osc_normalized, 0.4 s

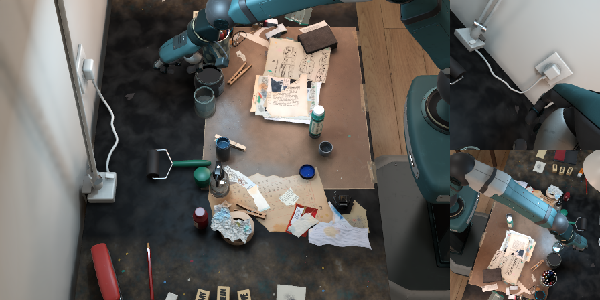R 674 -86 132, -5 -11 -99, 100 1 -5, 15, tips 17 26 106, 17 68 107, 6 43 74. Camera 537 871 1384, 2 -51 -86, -100 -1 -2

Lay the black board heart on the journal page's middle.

[0.458, -0.102, -0.215, 0.138, -0.062, -0.245, 0.68, 0.000, 0.000, 0.000, 0.000, 0.000, 0.000, 0.007, 0.000, -0.001]
